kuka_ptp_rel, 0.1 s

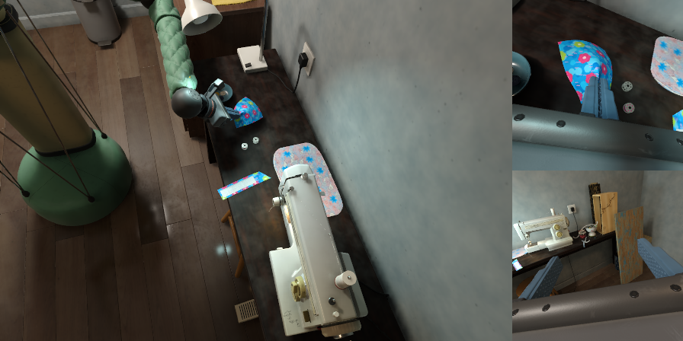R joints 23 4 -7 106 66 -60 131, 844 -30 369, 54 84 -7, 84 -53 13, 110. L joints -32 41 23 115 -3 -100 -83, 364 788 87, -14 75 -65, 98 18 0, 2. Torso joints 805. Camera 1024 606 965, -44 19 -88, 28 96 7

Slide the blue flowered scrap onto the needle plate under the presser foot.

L: PTP_REL {A1 2.17, A2 1.20, A3 -1.72, A4 -0.35, A5 0.13, A6 -0.44, A7 -0.53}
L: GRIP(0.0)
